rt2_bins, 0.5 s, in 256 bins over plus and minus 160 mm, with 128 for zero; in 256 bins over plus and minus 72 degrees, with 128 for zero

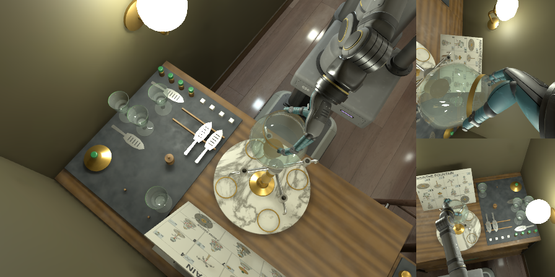R 490 -8 438, 30 -51 -81, 87 50 1, 81, tips 14 -15 102, 19 84 105, 4 84 106. Base. Camera 779 0 1044, -27 -21 -94, -60 80 0

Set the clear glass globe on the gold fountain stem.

0 136 149 123 128 128 128 29 128 128 128 128 128 128 128 128 128 128 128 128
